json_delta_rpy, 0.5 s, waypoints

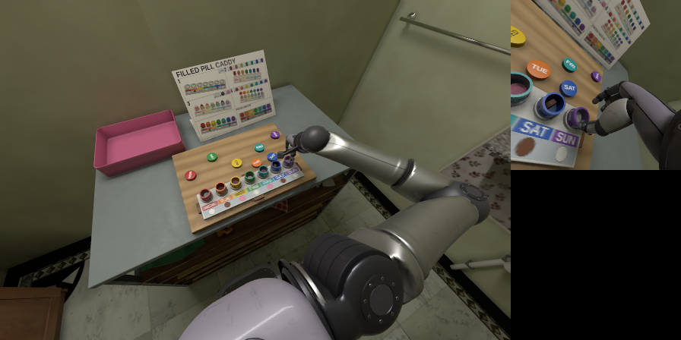R 433 -331 100, 2 0 -100, 95 -31 2, 25, tips 13 14 105, 13 65 106, 5 36 62, -8 34 55. Base. Head -26 55. Camera 115 -34 591, 52 -25 -82, -44 -90 0

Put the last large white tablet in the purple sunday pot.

{"arm": {"position": {"x": 4.3, "y": 12.8, "z": 18.6}, "grip": 0.31, "thumb": {"thumb_x": 0.1, "thumb_y": 0.1, "thumb_z": 0.0}, "index": {"index_x": 0.0, "index_y": 0.2, "index_z": -0.1}, "middle": {"middle_x": 0.0, "middle_y": 0.1, "middle_z": -0.8}, "ring": {"ring_x": 0.0, "ring_y": -0.3, "ring_z": -0.6}}, "base": {"forward": -0.1, "left": -0.1, "turn_left": 0.0}}
